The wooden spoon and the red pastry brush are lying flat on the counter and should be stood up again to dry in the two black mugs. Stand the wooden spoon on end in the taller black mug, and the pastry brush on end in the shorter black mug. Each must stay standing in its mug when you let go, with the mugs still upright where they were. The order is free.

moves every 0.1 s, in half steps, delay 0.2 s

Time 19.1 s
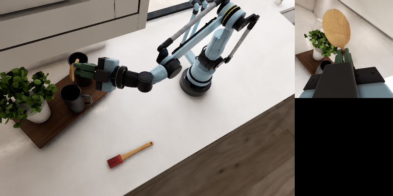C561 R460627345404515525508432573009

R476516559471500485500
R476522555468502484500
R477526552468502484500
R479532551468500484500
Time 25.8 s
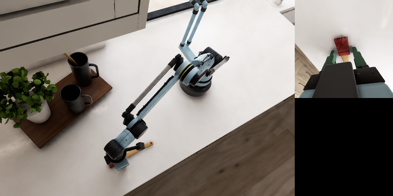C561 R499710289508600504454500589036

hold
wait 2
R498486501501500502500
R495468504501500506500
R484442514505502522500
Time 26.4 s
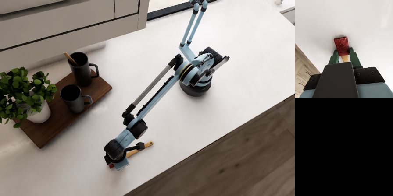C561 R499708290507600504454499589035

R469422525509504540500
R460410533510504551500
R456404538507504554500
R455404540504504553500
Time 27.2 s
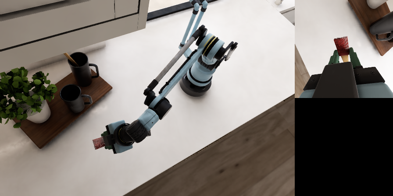C561 R484673303449585512469469590035

R450408545497506543500
R448408545496506544500
R449408547493504543500
R445412549494504545500
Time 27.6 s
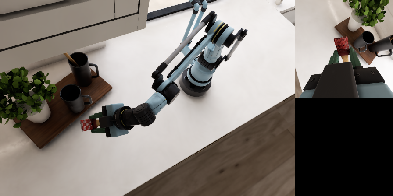C561 R473654312426566512483464592035

R441418553493506547500
R434430558492504550500
R431444562490502551500
R434464558490500546500
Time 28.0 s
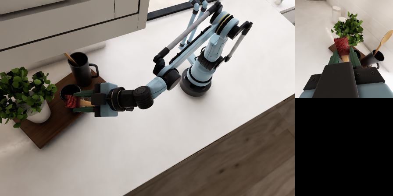C561 R458635325407534511499467594035

R440480551491500539500
R458494539494500527500
R474500525497500517500
R488502512
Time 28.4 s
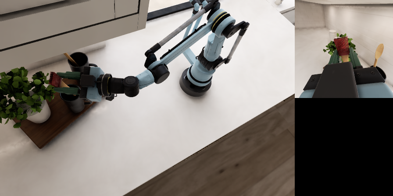C561 R448631334401512509506473596035

hold
R500500500500500500500
hold
R500502500
R497512503
R494526507501500502500
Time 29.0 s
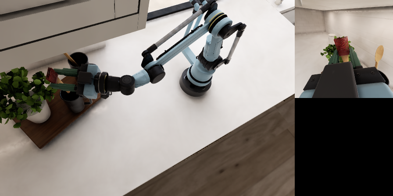C561 R446631335401508509507474596035

R496548511
R499566512501500502500
R501576508501500502500
R503576507501500502500
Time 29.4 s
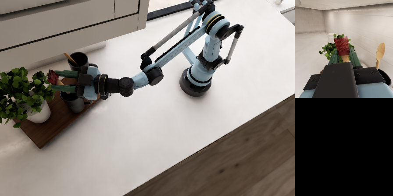C561 R446639337401507509507474596035

R503572507501500502500
R502566505
R502556504
R501544502500500500500
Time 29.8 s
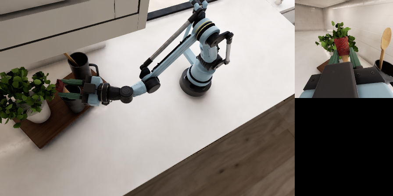C561 R446654338401505509507473596035

R501530502
R501518502500500500531
hold
R500502500
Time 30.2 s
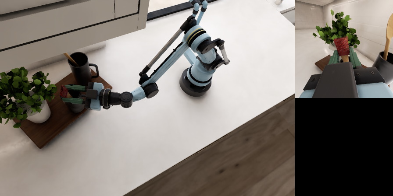C561 R447663339401505509507473596035

hold
hold
hold
hold
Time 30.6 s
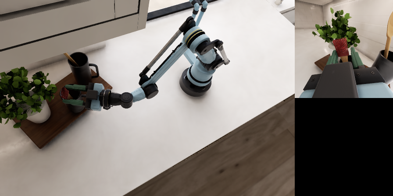C561 R447663339401505509507473596057

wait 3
R513498499
R528496498
R550494495
R572494494
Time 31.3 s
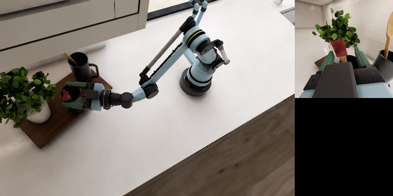C561 R448663339401505509507473596066

R584492493
R587490494
R586490492
R586490492500500500528
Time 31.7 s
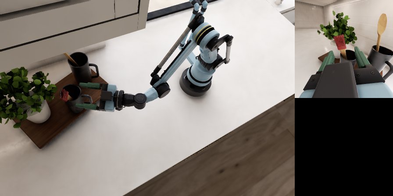C561 R464661337401505509507473596066

R578492493
R568492496
R549494496
R530498498
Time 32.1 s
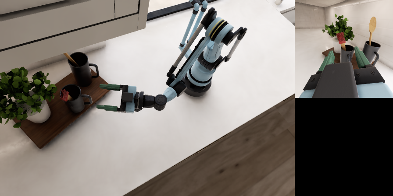C561 R481660336400505509507473596066

R513500499
R504500500
hold
hold
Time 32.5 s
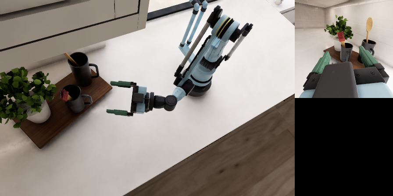C561 R487659336400505509507473596094

hold
hold
hold
hold
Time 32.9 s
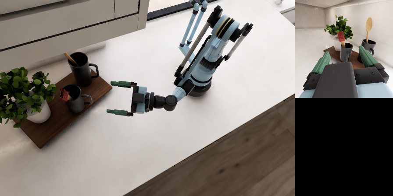C561 R487659336400505509507473596094

hold
hold
hold
hold
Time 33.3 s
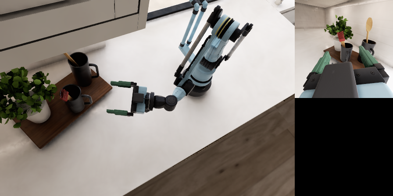C561 R487659336400505509507473596094

done
